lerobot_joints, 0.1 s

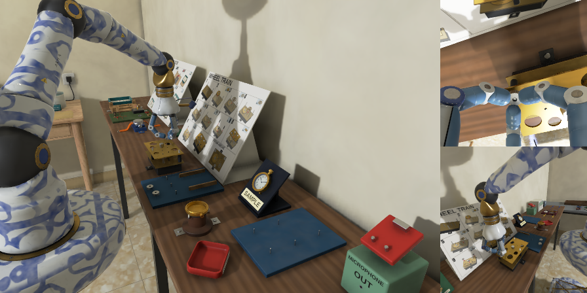R joints -66 41 -34 87 25 60 163, 438 356 932, -1 0 -100, -73 -68 1, 13, tips 0 -13 132, 13 8 133, -13 7 133. Torso joints 522. Base. Camera 189 -604 1303, 39 84 -38, 90 -43 -1
{"j1.pos": -65.5, "j2.pos": 40.9, "j3.pos": -33.7, "j4.pos": 86.6, "j5.pos": 25.1, "j6.pos": 60.4, "j7.pos": 162.6, "grip.pos": 9, "thumb_x.pos": 0.0, "thumb_y.pos": -12.9, "thumb_z.pos": 132.2, "index_x.pos": 13.0, "index_y.pos": 7.7, "index_z.pos": 132.5, "middle_x.pos": -13.0, "middle_y.pos": 7.3, "middle_z.pos": 132.6, "t1.pos": 521.8, "forward.pos": 0.0, "left.pos": 0.0, "turn_left.pos": 0.0}

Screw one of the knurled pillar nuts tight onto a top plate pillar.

{"j1.pos": -66.5, "j2.pos": 41.5, "j3.pos": -35.1, "j4.pos": 86.4, "j5.pos": 25.8, "j6.pos": 60.9, "j7.pos": 168.3, "grip.pos": 0, "thumb_x.pos": 0.0, "thumb_y.pos": -8.6, "thumb_z.pos": 129.1, "index_x.pos": 6.0, "index_y.pos": 4.3, "index_z.pos": 128.1, "middle_x.pos": -5.3, "middle_y.pos": 3.6, "middle_z.pos": 127.4, "t1.pos": 521.8, "forward.pos": 0.0, "left.pos": 0.1, "turn_left.pos": 0.0}
